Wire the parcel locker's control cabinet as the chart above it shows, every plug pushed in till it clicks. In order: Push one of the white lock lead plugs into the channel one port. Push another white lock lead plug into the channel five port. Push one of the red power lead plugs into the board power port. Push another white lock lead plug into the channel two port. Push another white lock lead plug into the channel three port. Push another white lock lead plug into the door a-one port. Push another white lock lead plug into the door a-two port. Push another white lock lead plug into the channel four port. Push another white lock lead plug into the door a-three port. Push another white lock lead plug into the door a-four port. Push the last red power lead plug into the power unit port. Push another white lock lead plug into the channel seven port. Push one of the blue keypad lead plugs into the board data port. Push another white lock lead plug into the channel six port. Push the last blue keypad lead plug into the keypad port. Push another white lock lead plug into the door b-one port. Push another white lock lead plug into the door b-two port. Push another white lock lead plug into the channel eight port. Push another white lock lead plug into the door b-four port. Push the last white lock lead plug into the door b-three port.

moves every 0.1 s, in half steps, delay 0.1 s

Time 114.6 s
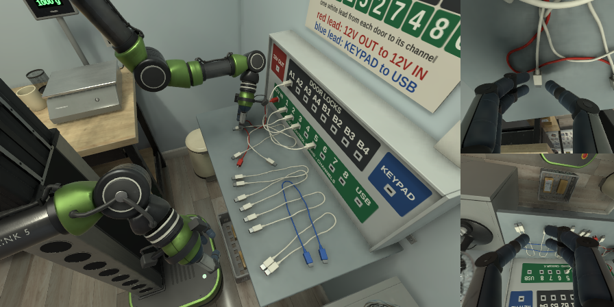C550 R483621292532593518451500587023t500479646i512520647m488520647e380558259 L504651425483598506489504401023t500521646i512480646m488480647e436580407

L484512501499478490500t500498499i500501500m500502499
L487520501500476489500t500501500m500500501
L490532501500482492500m500498501
L496536501
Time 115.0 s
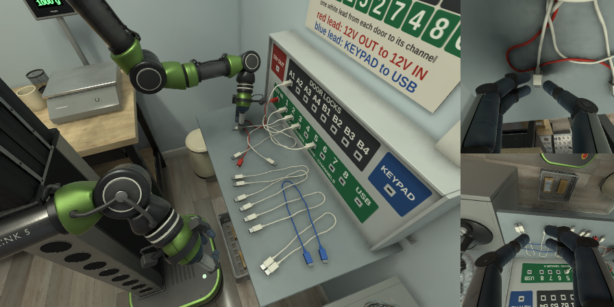C550 R483621292532593518451500587023t500479646i512520647m488520647e380558259 L502653425488599504500504400019t500518645i512482646m488482646e431582405

L499534501
L500526500
hold
Li500500501
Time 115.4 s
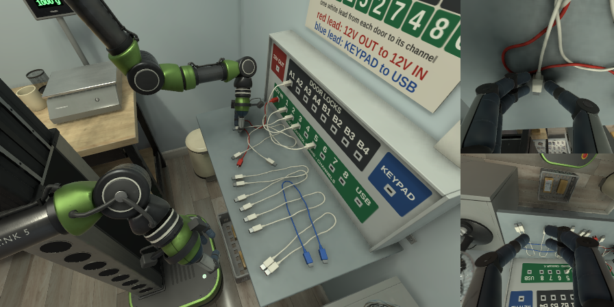C550 R483621292532593518451500587023t500479646i512520647m488520647e380558259 L502658425489599503503504400020t500519645i512482646m488482647e431582406

hold
L499506499
hold
Li500499502
hold
L500502497
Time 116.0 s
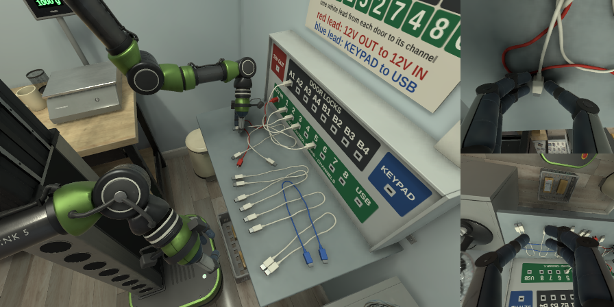C550 R482621292532593518451500587023t500479646i512520647m488520647e380558259 L502658425489599504504504400020t500519645i512482646m488482647e431582406

L500498497
L501498499
L501500499
L503504500i500499501
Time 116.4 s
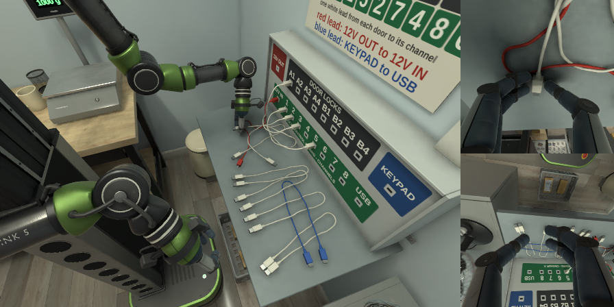C550 R483621292532593518451500587023t500479646i512520647m488520647e380558259 L502658425489599504503504400020t500519645i512482647m488482647e431582406

L501506499
hold
hold
L500506500
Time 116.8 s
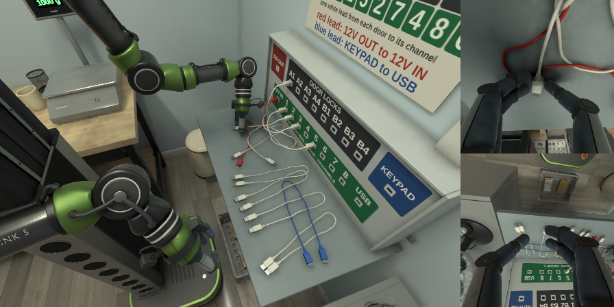C550 R482621292532593518451500587023t500479646i512520647m488520647e380558259 L502658425489599504504504400020t500519645i512482647m488482647e431582406

Li500498501
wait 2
Lt500496500i500505500m500505500
hold
Lm500505500
L500506497t500496501i500499500m500505500
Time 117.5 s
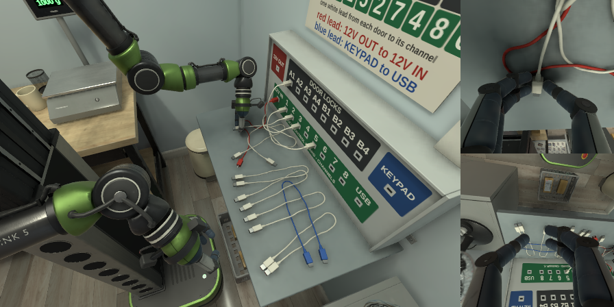C550 R482621292532593518451500587023t500479646i512520647m488520647e380558259 L502658425489599504504504400015t500516645i512484647m488485647e431582406

Lt500498499i500502499m500503499
Lt500491497i500508498m500508497
Lt500485493i500514496m500513494
Lt500484492i500515495m500514494
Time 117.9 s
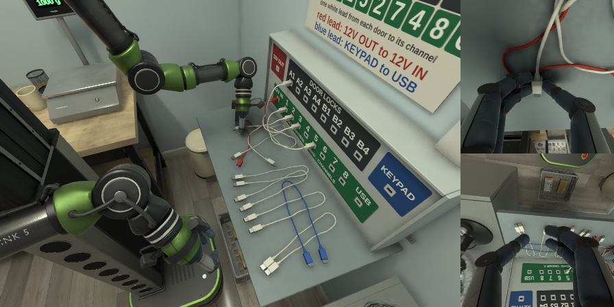C550 R483621292532593518451500587023t500479646i512520647m488520647e380558259 L502658425489599504504504400012t500515645i512484646m488486647e431582406

hold
hold
Lt500486494
Li500514496
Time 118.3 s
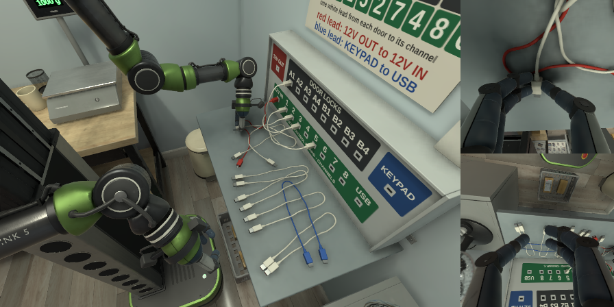C550 R483621292532593518451500587023t500479646i512520647m488520647e380558259 L502658425489599504504504400010t500513644i512485646m488487646e431581406

L497496497500500497500
L497482497502500493500
L497458497506500483500
L500428497512502472500
L503394494520508460500
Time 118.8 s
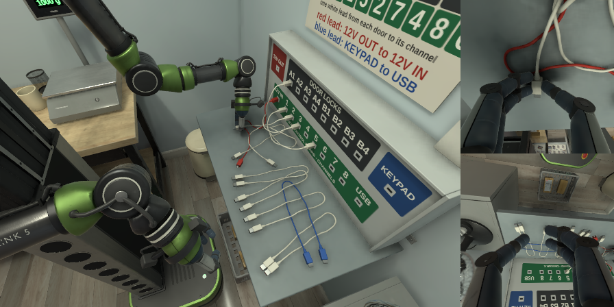C550 R483621292532593518451500587023t500479646i512520647m488520647e380558259 L502656425493600505504505400010t500514644i512486646m488487646e429582404

L509364492529520446500t500487494i500512495m500513495
L516350488540540440500t500485494i500513495m500514495
L525354482550564439500
L530372480561584445500
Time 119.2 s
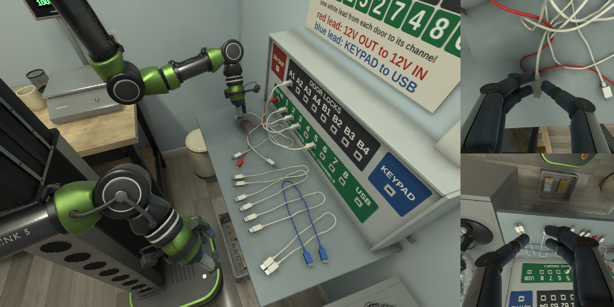C550 R483621292532593518451500587023t500479646i512520647m488520647e380558259 L505635424524595520495522403010t500514644i512486646m488487647e412586397

L533394480566596454500
L535412481570602464500
L533428483572606474500
L533440483571606482500
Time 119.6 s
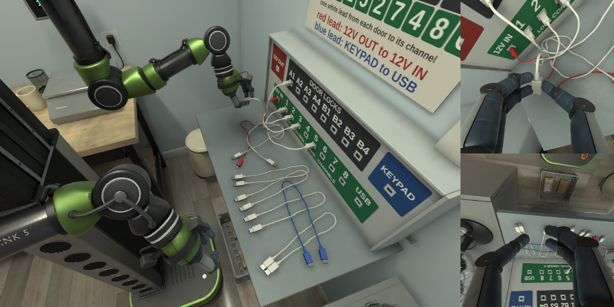C550 R483621292532593518451500587023t500479646i512520647m488520647e380558259 L511618421559576529460558429010t500514644i512486646m488487647e405586394

L533450483572608492500
L535458481572608501500
L536464483573608508500
L539470483572606515500
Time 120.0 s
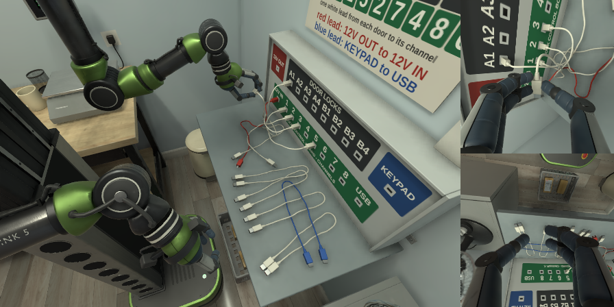C550 R483621292532593518451500587023t500479646i512520647m488520647e380558259 L516610419575564518440577479010t500514644i512486646m488487647e405586394

L539474483573606522500
L540480484573604531500
L543484484571604538500
L549490485568600549500
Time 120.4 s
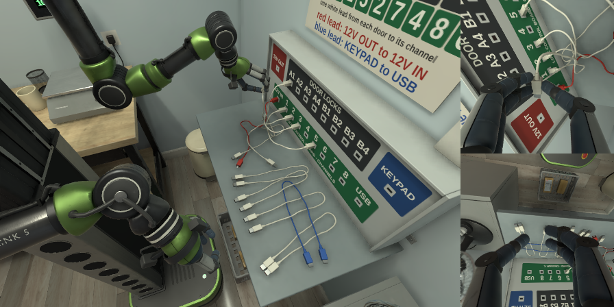C550 R483621292532593518451500587023t500479646i512520647m488520647e380558259 L523605416572569498442562552010t500514644i512486646m488487647e415585395

L557494485565596557500
L568502488558584561500
L579512494545568559500
L579516502530546552500
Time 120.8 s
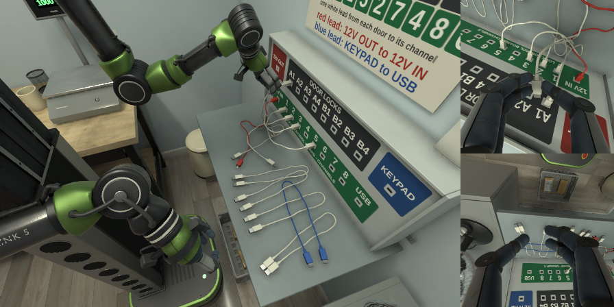C550 R483621292532593518451500587023t500479646i512520647m488520647e380558259 L531605413550586494463528589010t500514644i512486646m488487647e429583396

L566516506516524537500
L544512508508510523500
L521506505
Lt500490496i500509497m500510496
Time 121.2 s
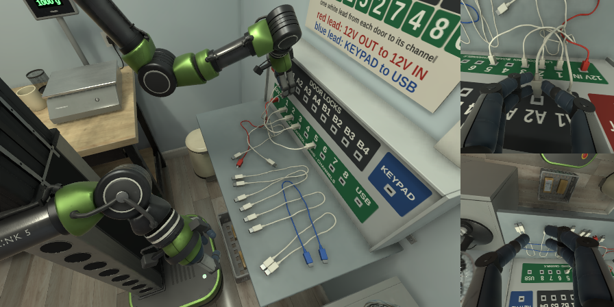C550 R483621292532593518451500587023t500479646i512520647m488520647e380558259 L542609414526597498478508597010t500514644i512486646m488487647e449575395

hold
hold
hold
hold
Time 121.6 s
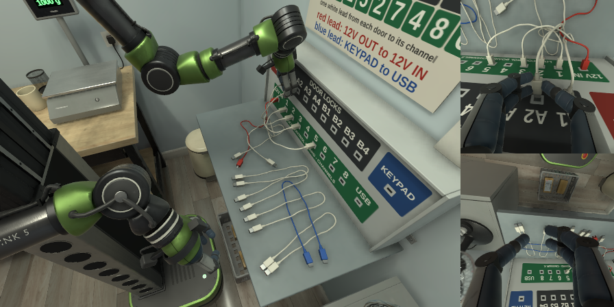C550 R483621292532593518451500587023t500479646i512520647m488520647e380558258 L543609414525597498478507597010t500514644i512485647m488487647e449575395

L501502501508504509500
L503502500515506516500
L504502499515506516500
L506500500
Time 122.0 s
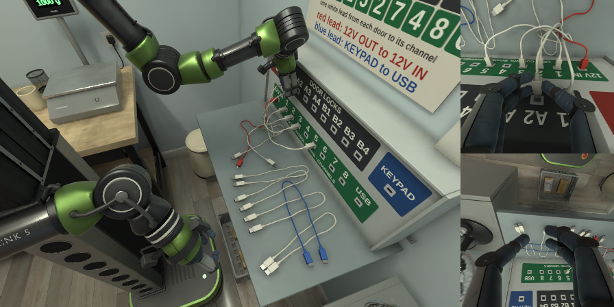C550 R483621292532593518451500587023t500479646i512520647m488520647e380558259 L543609415520598502479502598011t500514644i512485647m488487647e452574395

L506500503
L508498503
L510498505
L511498506
